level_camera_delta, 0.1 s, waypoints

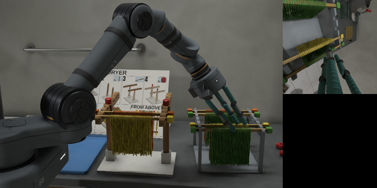R 304 405 1111, 58 81 -4, 74 -50 45, 34. Base. Camera 581, -1 26 97, 100 2 0

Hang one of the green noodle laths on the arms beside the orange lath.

R500523500500501500500 B501500500
